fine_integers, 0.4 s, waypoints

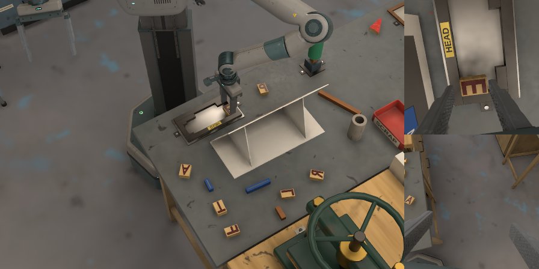R 489 -277 1400, 52 9 -85, 17 -98 0, 128. L 342 281 910, 0 0 -100, -85 -52 0, 57. Base. Camera 1621 287 2682, -54 -5 -84, -2 100 -5
48853,-27675,140012,-29616,-2602,-8522,12800,34241,28130,91047,-27420,15323,-79,5683,0,0,0

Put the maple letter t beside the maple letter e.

48909,-27738,139978,-29623,-2608,-8529,12800,39444,24617,93308,-30421,7791,-44,6983,3,-22,-5
